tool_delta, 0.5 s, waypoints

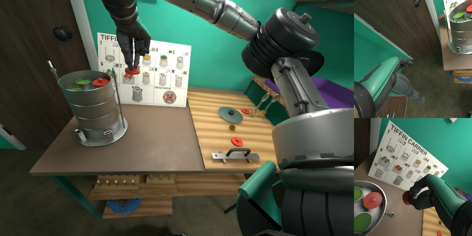R -122 156 412, 0 100 -2, 9 2 100, 3, tips 15 37 124, 23 53 125, 6 56 126, -10 43 56, -22 41 51. L -399 150 60, 0 100 0, 56 0 -83, 96, tips 15 12 123, 21 -106 124, 4 -106 125, -13 -107 122, -28 -104 102. Base. Head -35 29. Camera 396, 10 65 75, 99 -14 0

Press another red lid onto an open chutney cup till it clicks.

R606474459499500538497t499514494i498494497m500491496r500500500l501499501 L500500500500500500500 E501500
